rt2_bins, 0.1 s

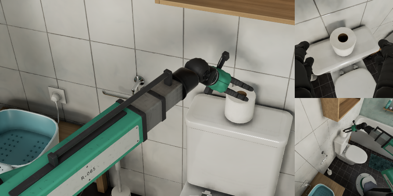R 771 319 1006, 67 30 -68, 41 -91 0, 126, tips 18 -74 147, 18 74 147, -18 74 147, -18 -74 147. Camera 44 -753 2053, 28 70 -65, 91 -41 -4

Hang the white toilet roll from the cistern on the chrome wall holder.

0 128 128 120 128 128 128 0 128 128 128 128 128 128 128 128 128 128 128 128
